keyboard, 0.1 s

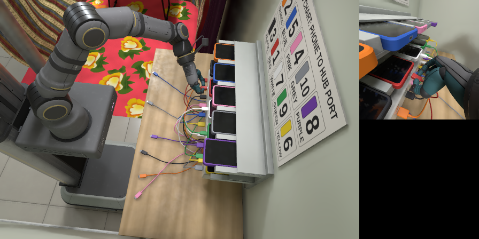R 118 684 487, 58 81 -10, -15 -1 -99, 4, tips 15 27 91, 16 48 92, 5 38 54. Base. Camera 832, 4 89 46, 100 -4 0

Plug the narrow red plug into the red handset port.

> d2 r1 w1 x4
